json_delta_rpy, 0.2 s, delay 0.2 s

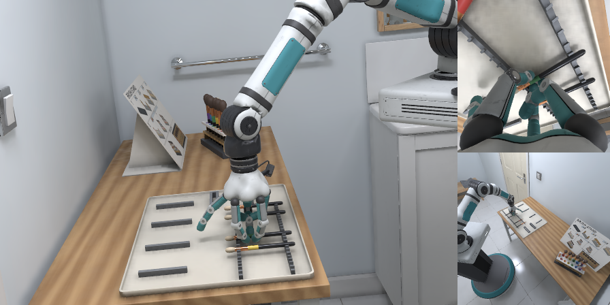R 255 598 27, 1 0 -100, -72 69 0, 13, tips 0 -11 147, -20 7 93, 10 13 147, -10 13 147, -109 -35 131. Base. Camera -679 1520 571, 70 -66 -26, -70 -71 -10

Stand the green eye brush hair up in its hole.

{"arm": {"position": {"x": -0.2, "y": 0.0, "z": 0.5}, "grip": 0.05, "middle": {"middle_x": -1.1, "middle_y": -1.9, "middle_z": 0.3}}}
